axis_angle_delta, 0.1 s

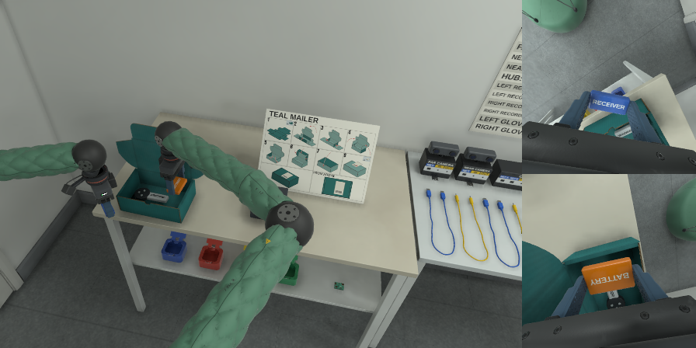R 844 -25 931, -1 -1 -100, -100 4 1, 71. L 662 126 966, 0 0 -100, 71 71 0, 59. Base. Camera -26 -479 1891, 71 13 -69, 22 -97 5

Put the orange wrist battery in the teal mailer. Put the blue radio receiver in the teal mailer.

right position: 0.2 1.6 -4.5; rotation: 0.15 -0.06 0.99 2.5; gripper: 6.1
left position: 0.0 0.0 0.0; rotation: 0.99 -0.11 0.02 0.1; gripper: 4.9
base: 0.0 0.0 0.0
